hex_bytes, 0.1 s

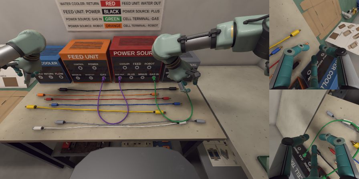R 255 360 389, 64 77 0, -77 64 0, 33, tips 0 -25 147, 21 12 147, -21 13 146. L -551 355 450, -65 76 2, -76 -65 2, 33, tips 0 25 147, 21 -12 147, -21 -12 147. Base. Head 0 45. Camera 528, 0 71 71, 100 1 0

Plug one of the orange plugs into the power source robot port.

8008157E380E800800C4C80080080080080080080080080080180F82580E8007FFC57800800800800800800800800800800805804800800
